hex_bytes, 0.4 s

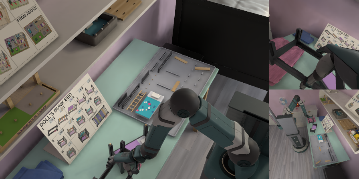R -84 1328 658, -14 96 -23, -86 0 51, 96, tips 16 -15 122, 21 111 121, 4 110 125. Base. Camera 1508, -1 75 66, 100 1 0

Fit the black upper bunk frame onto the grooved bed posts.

41F8C773678A802A210358008008008008008008008008007FC800800
